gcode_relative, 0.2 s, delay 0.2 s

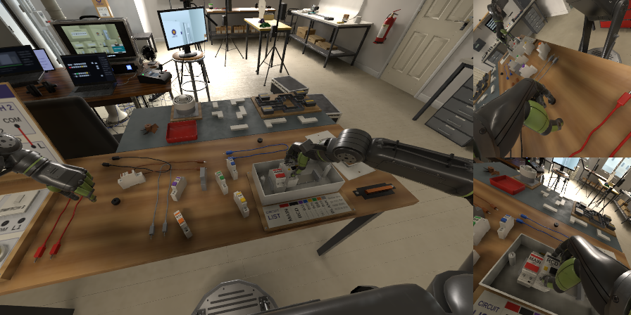R 449 -258 108, -1 25 -97, 100 2 0, 25, tips 14 18 124, 15 72 125, 6 45 63, -10 43 56, -22 41 51. L 457 429 76, 0 1 -100, 25 97 1, 28, tips 15 -17 124, 15 -77 125, 6 -44 74, -10 -40 66, -21 -39 60. Camera 102 -13 562, 68 -11 -73, -16 -99 0

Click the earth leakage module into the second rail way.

T1 G91 G1 X-0.4 Y0.7 Z-11.5 A0.0 B0.0 C0.0 S9.7
T2 G91 G1 X0.1 Y-0.6 Z0.2 A0.0 B0.0 C0.0 S28.7
